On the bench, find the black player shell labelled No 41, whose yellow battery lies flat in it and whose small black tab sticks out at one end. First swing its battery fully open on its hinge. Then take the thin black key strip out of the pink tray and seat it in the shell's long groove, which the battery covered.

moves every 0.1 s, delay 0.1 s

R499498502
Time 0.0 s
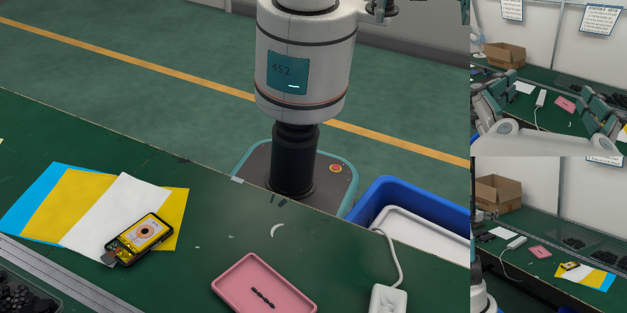C541 R568584431477516404403508524120e548491558

R495500501500501498500
R488502501500503494500
R478505501499506488500
R469508501499509482500
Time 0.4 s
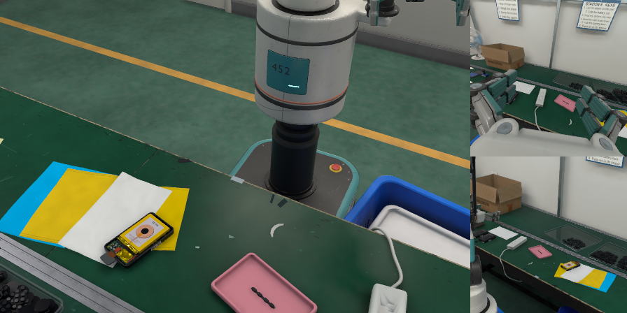C541 R563585431474518405406517529120e547491558

R460511502498512478500
R453514504497515474500
R452515505496517472500
R453514506495518472500
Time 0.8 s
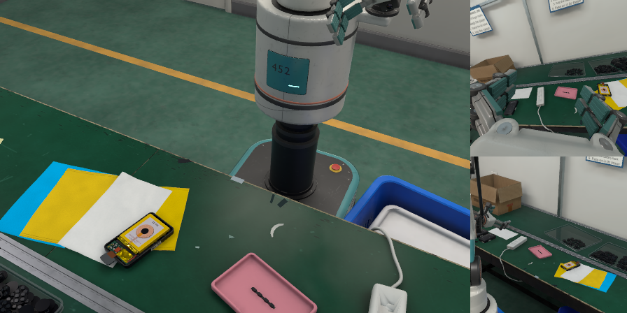C541 R544592432463526411427552545120e546491556

R455514507494518472500
R456514508493518472460
R458514507493518472460
R461514506492518473460
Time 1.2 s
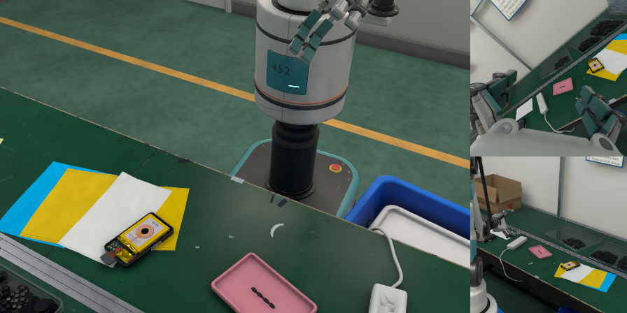C541 R524599435454535419471581551119e544491555

R463514505491519474500
R464515504490519474468
R465515503490519475500
R466515501489519475500
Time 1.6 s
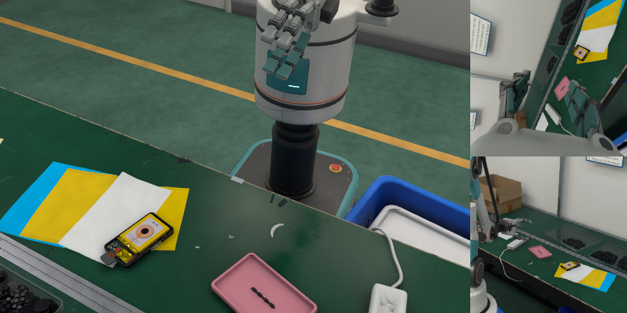C541 R508606436447543427519590539077e542492549

R467516498489520475500
R467517495488520476500
R468519492488520476500
R468521490487520476500
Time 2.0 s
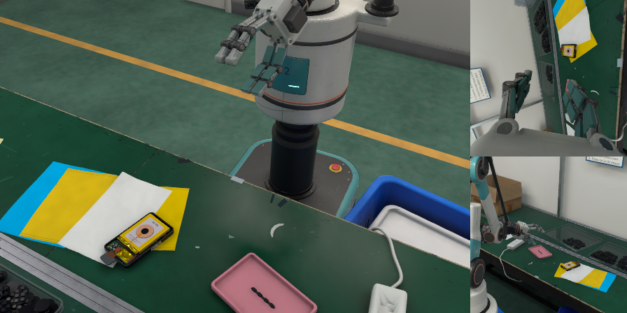C541 R493614433444551434560579510075e537494539

R467523487487520477500
R467526483487520478500
R467530479486520478500
R466535477486519478500
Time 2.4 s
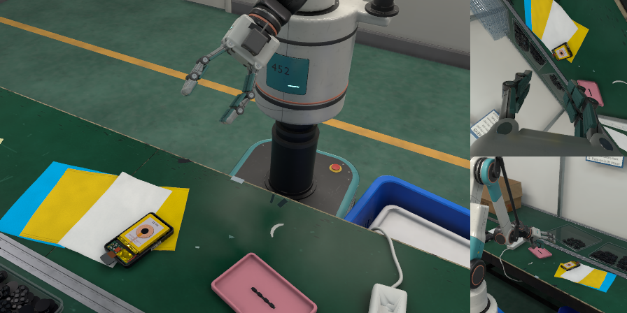C541 R479627425444557440581551473075e530502523

R467539475487518479500
R470541475487517480500
R474540476489516482500
R479538478491513485500
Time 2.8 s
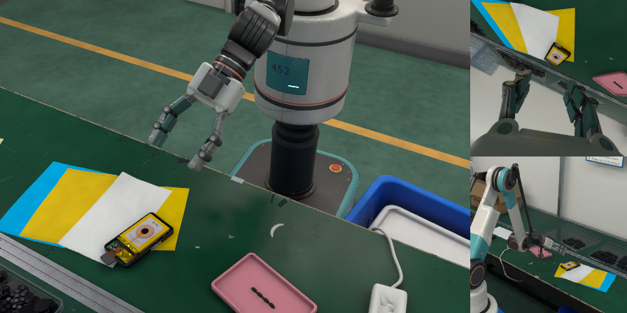C541 R465646413446562443581518443075e518516504

R485533483493509489500
R490525487495507492500
R494517491496504495500
R497510495498502497500
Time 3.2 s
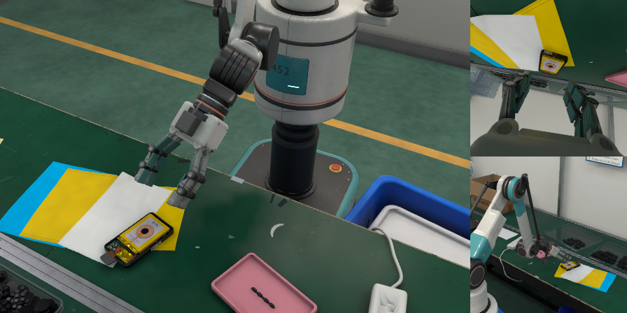C541 R460659407448564443575502434075e513527495

R498504498499501498500
R499500500
hold
hold
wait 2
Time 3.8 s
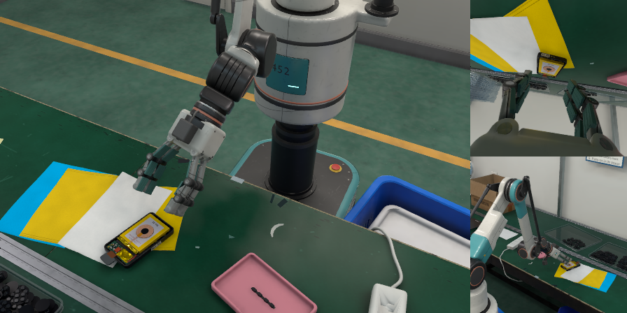C541 R459660406449564443574500433075e512528494

R500498501
R500497502
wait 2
R499499500500500500492
R497503498
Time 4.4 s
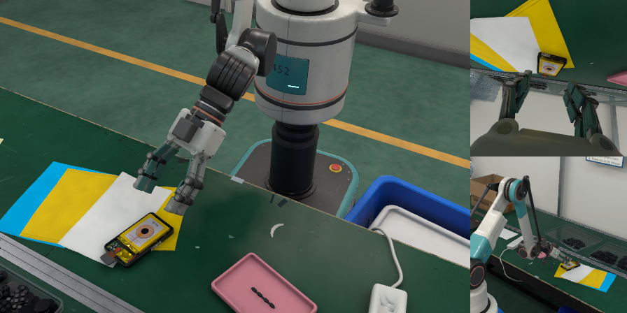C541 R459660406449564443574500433075e512528495

R495508497
R494513496
R494515496
R495514497
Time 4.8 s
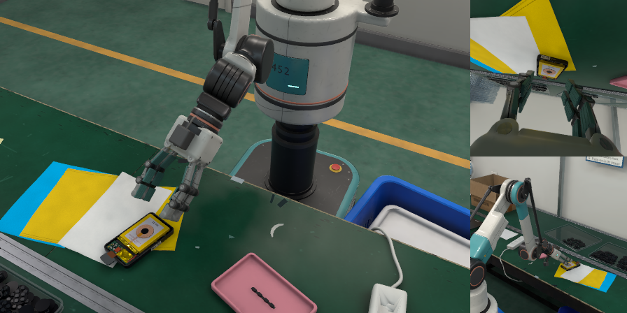C541 R457665404449564443574500433067e510533491

R497511499
R499506501501501500500
R499503501
hold
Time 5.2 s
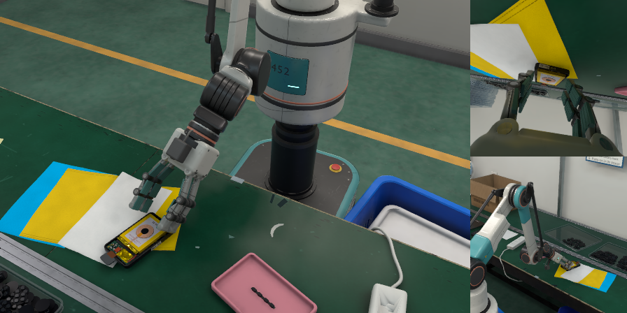C541 R456669403448564444574500432067e509536489

hold
R500498501500500500486
hold
hold
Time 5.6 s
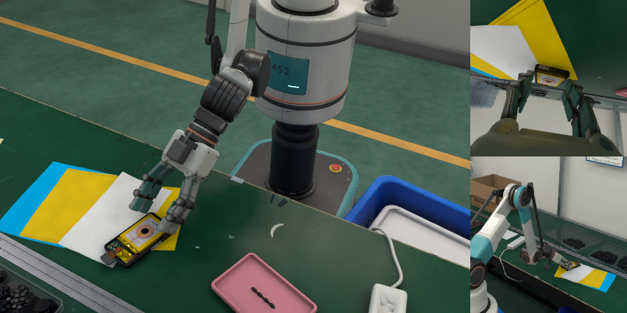C541 R456670403448565444574501432059e509536489

R500499501
hold
R499497501501500498500
R499495500503500496500
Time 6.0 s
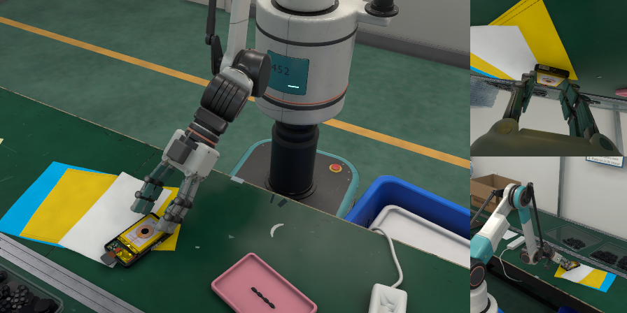C541 R456669403449565444574500432056e509536489

R499495500504500496500
R499496501502500498510
R500498501501500499503
hold
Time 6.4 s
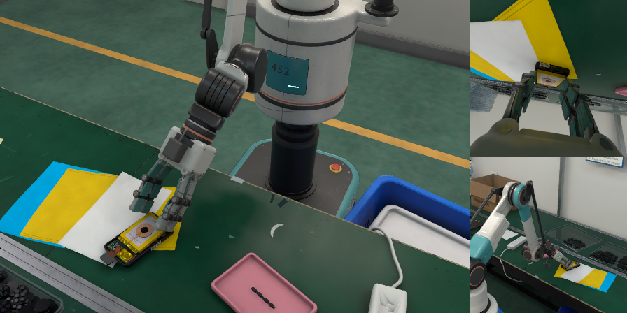C541 R456668403451570447574500432061e509534491

R500499501
R499500501499500500495
hold
hold
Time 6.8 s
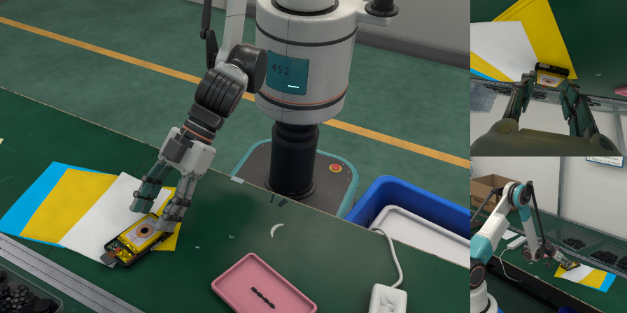C541 R456669403451569447574500432057e509534491

R500499501
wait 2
R500495501
R500490501499500501500
R499486500497500503500
R498482499496500503500
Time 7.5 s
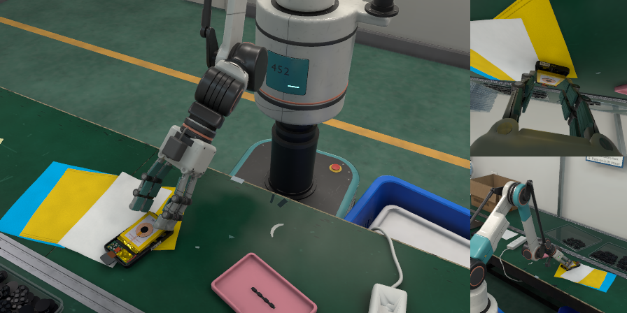C541 R456666403450568446574500432057e510532492

R497480498496500503500
R496481497497500503500
R494482495497500503500
R493483493496500503500
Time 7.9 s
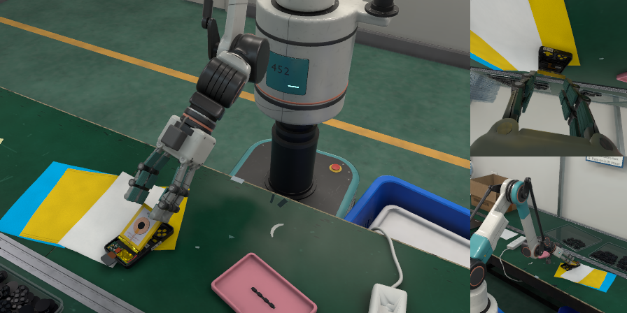C541 R454659401447563443574500432057e511529494

R493486493497500502500
R494489494498500502500
R496493498
hold
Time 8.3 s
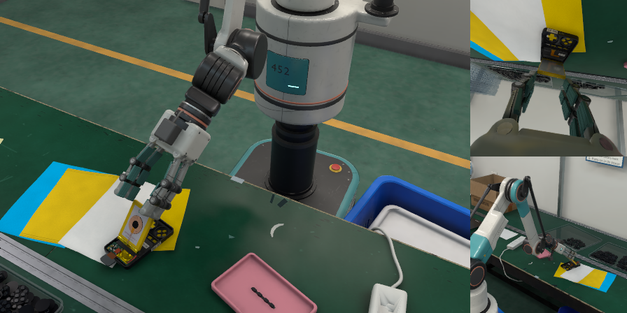C541 R451654398446560441574500432057e511528495

hold
R500498501499500500500
hold
hold
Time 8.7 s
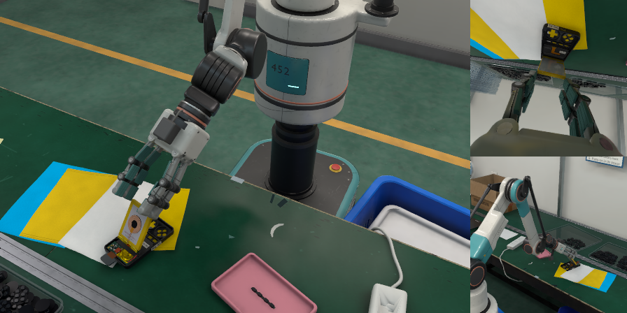C541 R451653398445559441574500432057e511528495

R497497498503500497500
R494495495507500493500
R492494493510500491500
R491494491512499490500
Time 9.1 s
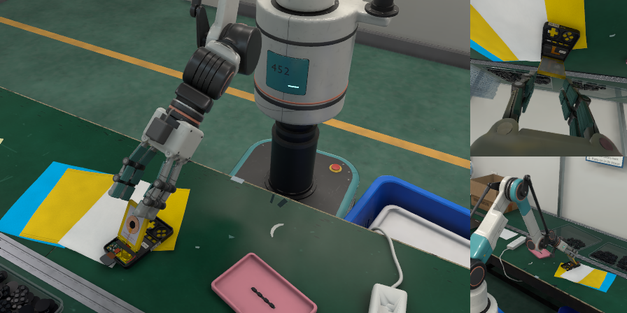C541 R449652396451569447574500432057e510525498

R490494490512500489500
R490495490512500489500
R490497490512500489500
R490498490512500489500
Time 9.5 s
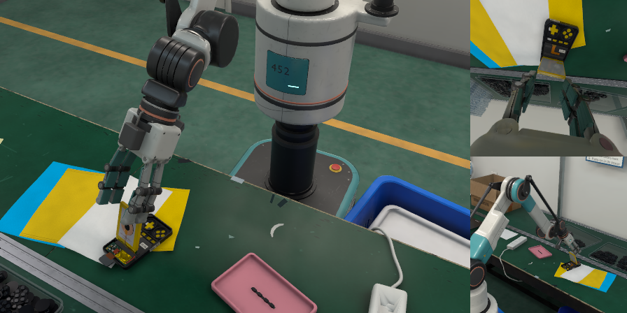C541 R445651391465586462574501432057e507527498

R490500490512500489500
R490501490511500489500
R490502490511500489500
R490503491512500489500
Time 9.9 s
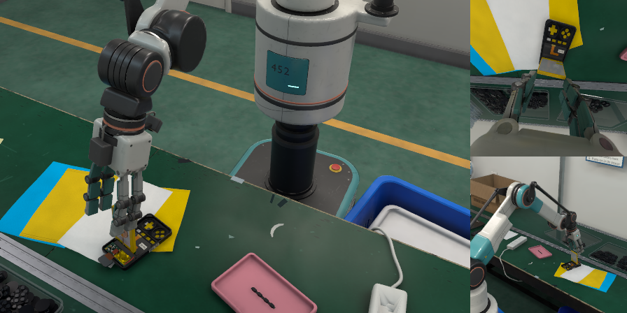C541 R440651386481596479574500433057e501536493

R490505491512500489500
R490506491511500489500
R491507492510500491500
R492507493509500492500
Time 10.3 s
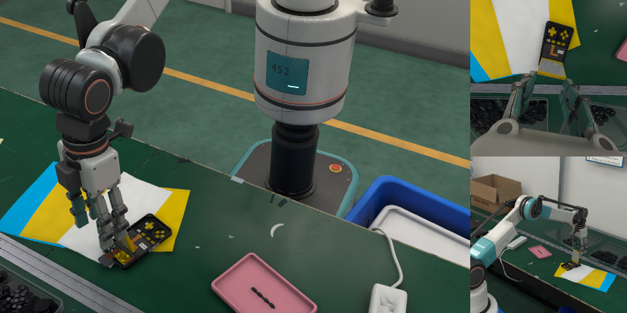C541 R436653382498600497574500433057e494556485

R492507492
R491508491
R490509490498500502500
R490511489497500503500
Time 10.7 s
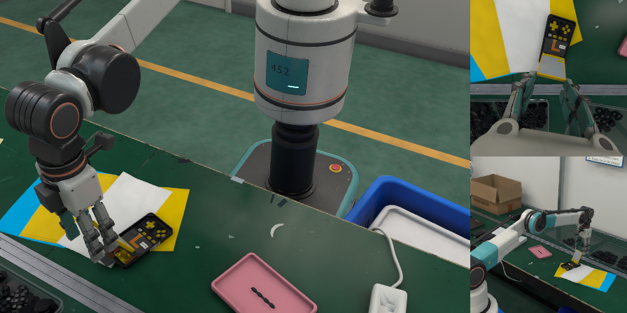C541 R432657377501600501574500433057e491573481

R490513490496500504500
R492515492495500505500
R493516494494500505500
R495515495495500504500
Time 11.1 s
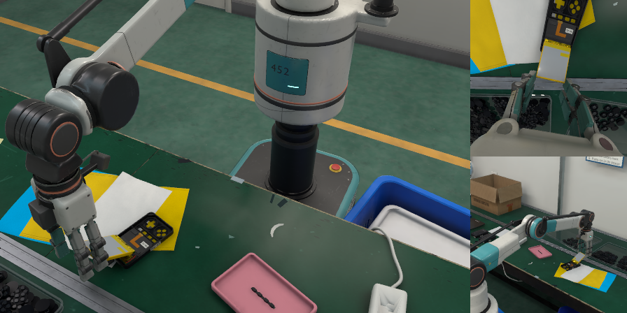C541 R428664373495600495574500433057e491577480

R496514496495500504500
R497512498495500505500
R499507500496500504500
R500503501498500502509
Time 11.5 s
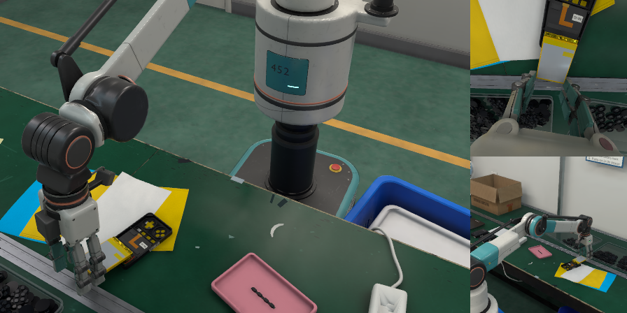C541 R427669372489599488574500433057e491573481

R500501501499500501500
hold
hold
hold
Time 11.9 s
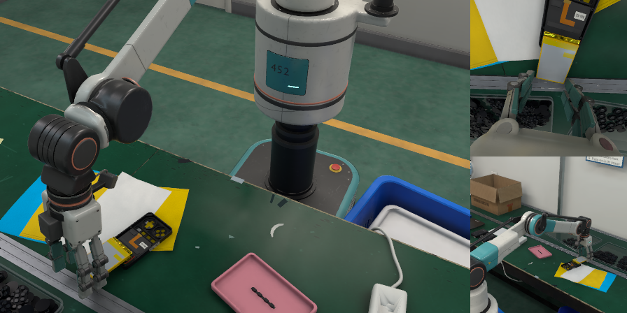C541 R427670372489599488574500433066e491573481

hold
R503489501500498500500
R508480500500496500500
R517476499501490500500
R526477498502485500500
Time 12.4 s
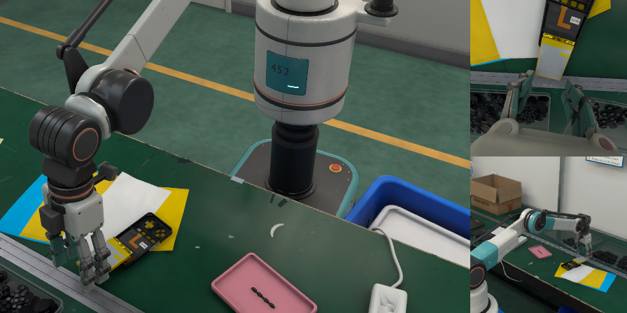C541 R431664371490599487579501439066e493567481

R532481497502483500500
R534486497502482500460
R535489497503482500500
R536492497503482500500
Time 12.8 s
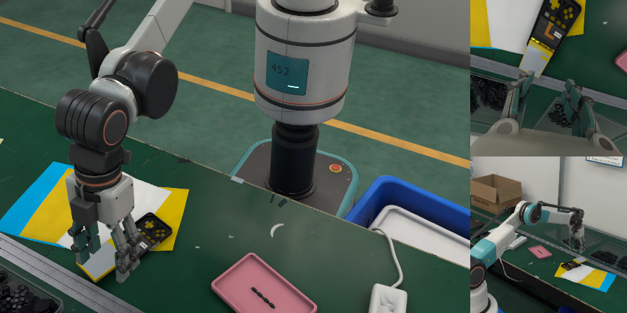C541 R446657370493599489593503463049e500558481

R537494497502482500500
R537496497502482500500
R536497497502482499500
R536498497502482499500
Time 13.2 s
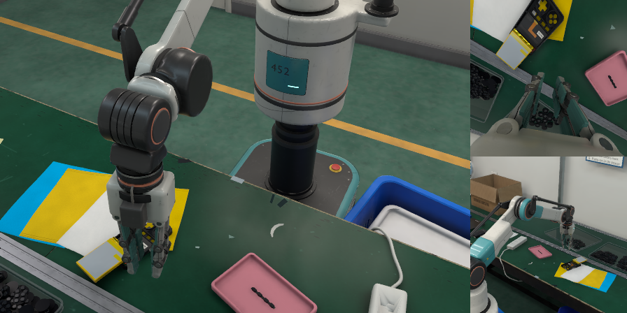C541 R462656368496599490599503490026e507554480

R536500497503482500500
R536501498503482500500
R536502497502482499500
R536502497502483499500
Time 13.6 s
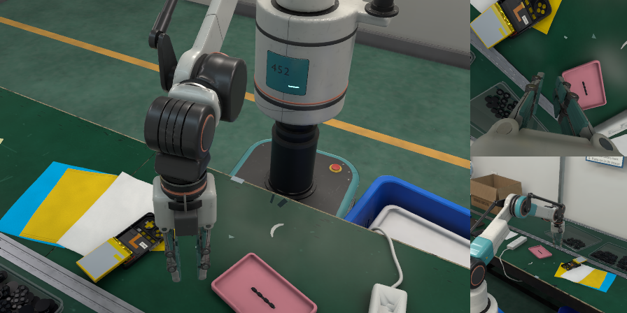C541 R479657366498600493598503519026e513552478

R536504497502483500500
R536507498502482500500
R534510498502482500500
R532511497502482500500
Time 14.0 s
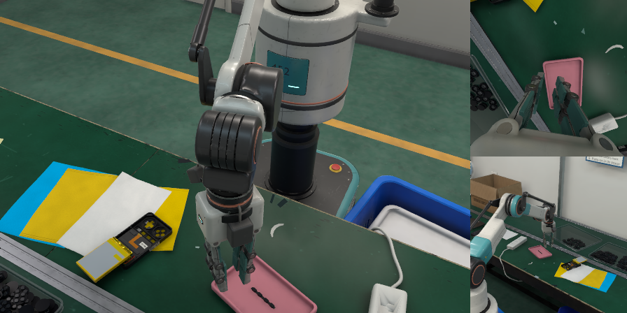C541 R495661364499600496589503545026e520554476

R527513498502484499500
R520514499502485499500
R511512500502487500500
R505509501501490500500
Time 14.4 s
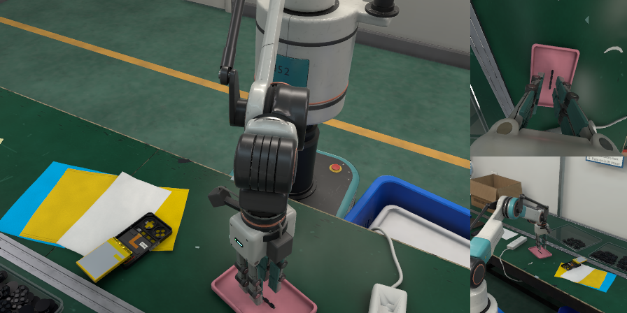C541 R504667363500600500576501564026e524559473

R501504501
R500500501500499500500
hold
hold
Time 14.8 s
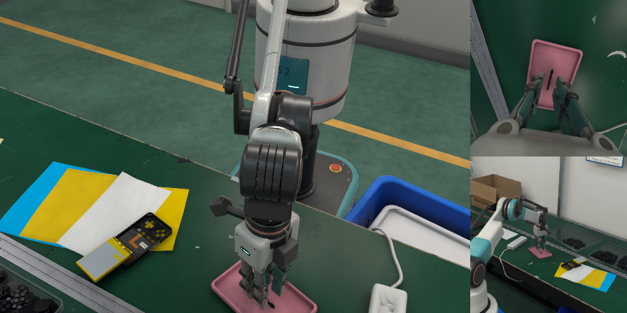C541 R505669363500600500573500568026e524560472

R499501502500500499488
R499505503
R500507503
R500507503
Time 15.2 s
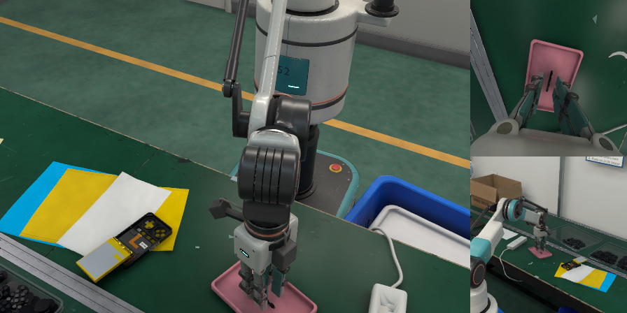C541 R505672363500600500573500568026e524561472

R500506502500499500500
R500505501
R500503501
hold
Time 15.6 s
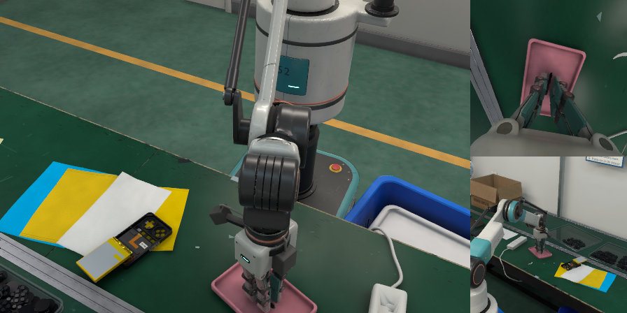C541 R505674363500600500573500569014e524563471

R499500501500500500493
hold
hold
hold
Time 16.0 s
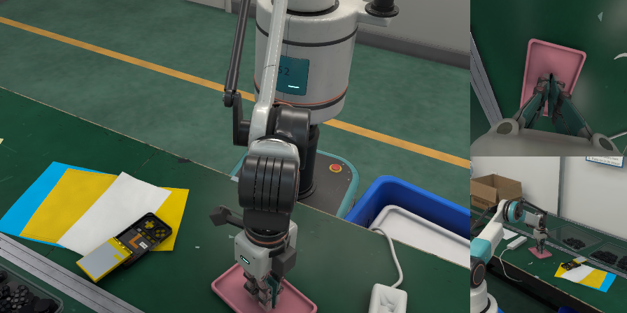C541 R505675363500600500573499569005e524563471

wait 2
R499493502
R497486503
R490479508
R482476512499499501500
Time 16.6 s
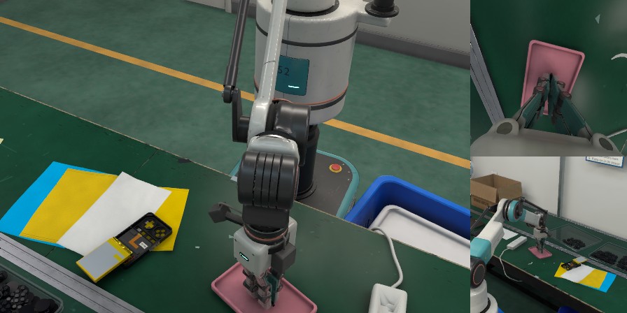C541 R504671364500600500573500569005e523559473

R473477518498499501500
R466480522498499501500
R461484525499499502500
R461489525499499502500
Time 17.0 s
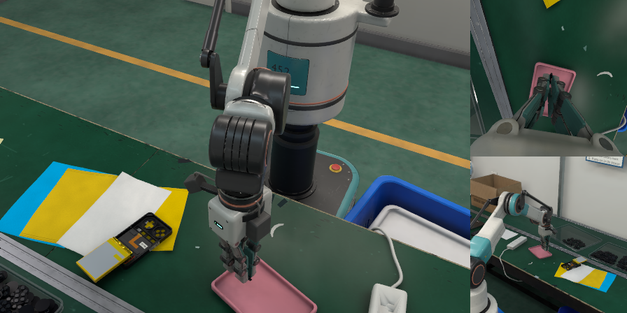C541 R491662372499600498572502570005e517547479

R461493525499498501500
R459495526499498501500
R459498527499499502500
R460501526499499502500
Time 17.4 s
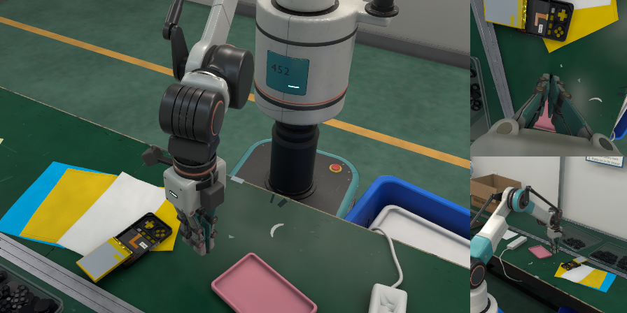C541 R473660384497600496570505571005e510541486

R461504526498499502500
R462507525499499502500
R468510521499499501500
R476513515499499501500
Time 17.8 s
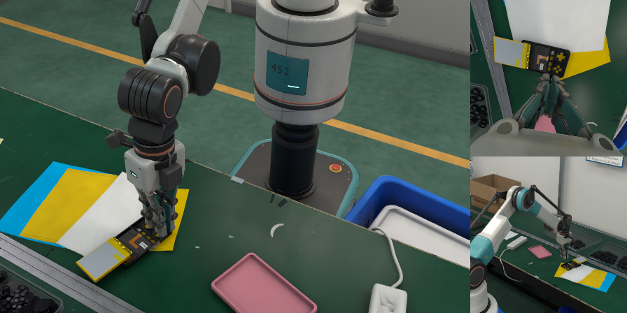C541 R456663395494600494569508572005e502539490

R486512509499499502500
R494509505
R499504502
hold
